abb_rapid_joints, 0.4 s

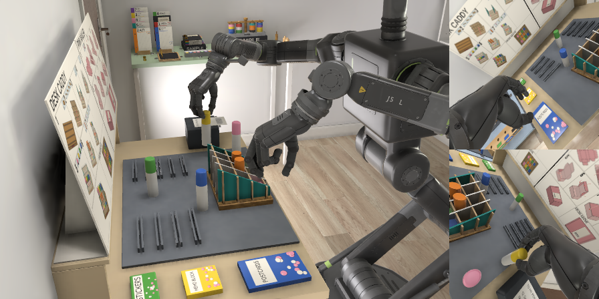R joints 73 57 -58 109 72 -72 19, 506 -217 160, 0 0 -100, 87 50 0, 20, tips 14 27 124, 24 63 126, 6 62 125, -10 41 57, -22 41 52. L joints 126 79 -105 115 88 -67 23, 451 339 240, 0 0 -100, -97 26 0, 36, tips 15 -21 125, 24 -72 125, 7 -72 126, -10 -40 66, -22 -39 59. Torso joints 254. Base. Camera 693 1106 676, -17 -88 -44, -98 19 -2
T_ROB_R: MoveAbsJ [72.6,56.5,-57.6,109.5,71.7,-72.0,18.6], vmax, fine, tool0;
T_ROB_R: g_MoveTo 20.3;
T_ROB_R: Set_thumb [14.3,27.1,124.2];
T_ROB_R: Set_index [23.7,62.7,125.8];
T_ROB_R: Set_middle [6.0,62.1,124.9];
T_ROB_R: Set_ring [-9.7,40.8,57.0];
T_ROB_R: Set_little [-21.5,40.5,51.9];
T_ROB_L: MoveAbsJ [125.8,78.7,-105.3,115.0,88.1,-67.4,23.4], vmax, fine, tool0;
T_ROB_L: g_MoveTo 36.2;
T_ROB_L: Set_thumb [14.6,-20.9,124.5];
T_ROB_L: Set_index [24.2,-71.7,125.4];
T_ROB_L: Set_middle [6.5,-72.5,125.6];
T_ROB_L: Set_ring [-9.9,-40.2,65.7];
T_ROB_L: Set_little [-21.8,-39.1,59.2];
Set_torso [254.4];
Set_base [0.0,0.0,0.0];

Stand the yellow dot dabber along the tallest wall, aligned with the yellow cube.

T_ROB_R: MoveAbsJ [77.6,55.0,-55.5,108.3,75.1,-77.8,18.7], vmax, fine, tool0;
T_ROB_R: g_MoveTo 5.2;
T_ROB_R: Set_thumb [17.3,50.1,117.2];
T_ROB_R: Set_index [21.9,49.6,121.8];
T_ROB_R: Set_middle [5.9,53.1,121.0];
T_ROB_R: Set_ring [-10.2,42.4,56.0];
T_ROB_R: Set_little [-21.2,40.6,51.8];
T_ROB_L: g_MoveTo 36.4;
T_ROB_L: Set_thumb [14.7,-20.2,124.5];
T_ROB_L: Set_index [24.2,-71.4,125.4];
T_ROB_L: Set_middle [6.5,-72.4,125.5];
T_ROB_L: Set_ring [-10.0,-40.3,65.7];
T_ROB_L: Set_little [-21.6,-39.1,59.3];
Set_base [0.0,-0.1,0.0];
